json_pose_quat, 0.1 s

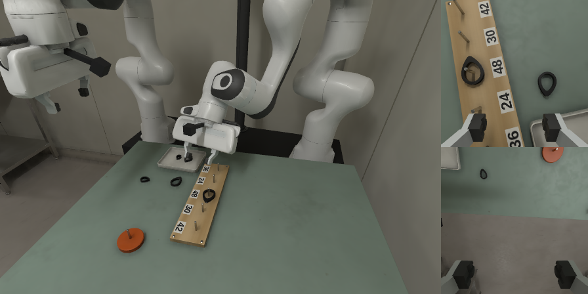R 558 -199 1153, 0 0 -100, 99 15 0, 80. L 392 11 933, 61 -10 -79, -15 -99 0, 55. Camera 904 252 1327, -80 -27 -54, -31 95 -1
{"right": {"position": [0.558, -0.199, 1.153], "rotation": [0.000, -0.651, -0.759, -0.002], "gripper": 0.080}, "left": {"position": [0.392, 0.011, 0.933], "rotation": [0.026, 0.943, -0.070, 0.325], "gripper": 0.055}}

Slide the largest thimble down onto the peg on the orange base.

{"left": {"position": [0.424, 0.042, 0.932], "rotation": [0.003, 0.952, -0.004, 0.306]}}
